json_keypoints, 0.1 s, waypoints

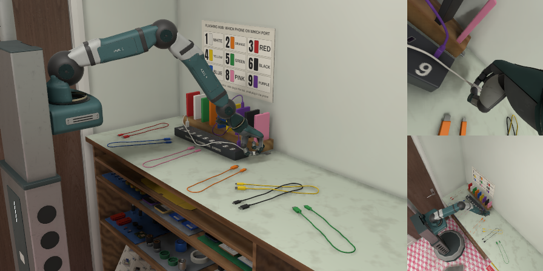R 689 -225 36, 0 -12 -99, 98 -21 2, 0, tips 18 38 106, 19 54 107, 7 45 63. Base. Camera -550 -1573 732, 56 76 -32, 80 -60 -1
{"arm": {"points": [689.1, -211.6, 155.2, 679.2, -223.3, 35.7, 698.8, -227.5, 36.2], "thumb": [17.9, 37.6, 105.7], "index": [18.8, 54.2, 107.3], "middle": [6.5, 45.4, 62.7]}, "base": [0.0, 0.0, 0.000]}

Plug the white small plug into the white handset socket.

{"arm": {"points": [688.8, -205.3, 154.8, 679.3, -215.8, 35.2, 698.8, -220.0, 35.7], "thumb": [19.6, 45.4, 101.8], "index": [20.1, 46.4, 102.6], "middle": [6.5, 45.5, 62.7]}, "base": [0.0, 0.0, 0.001]}
